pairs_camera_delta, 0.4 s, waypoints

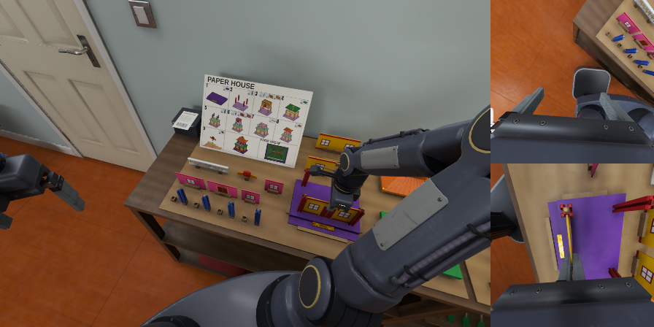R 269 134 692, 0 63 78, 29 -74 60, 2. L -367 88 398, 0 63 78, 96 -22 18, 110. Base. Camera 726, 0 -63 -78

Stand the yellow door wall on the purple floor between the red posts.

R: position x=+0 y=+0 z=+1 rotation rx=-0.1 ry=-0.3 rz=-0.4 grip=+24 | L: position x=+0 y=+0 z=+0 | base forward=+0 left=+0 turn_left=+0.0
